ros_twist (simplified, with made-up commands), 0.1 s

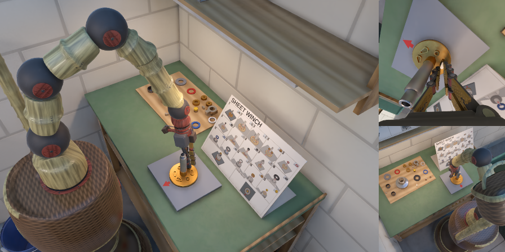R 496 -89 64, 4 -22 -97, 74 67 -12, 8. Base. Camera 128 -778 1104, 33 61 -72, 88 -47 0

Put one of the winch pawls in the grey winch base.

twist: {linear: {x: 0.000, y: -0.004, z: -0.006}, angular: {x: 0.33, y: 0.17, z: 0.04}}
gripper: {position: 0.000}
cmd_vel: {linear: {x: 0.000, y: 0.000}, angular: {z: 0.00}}
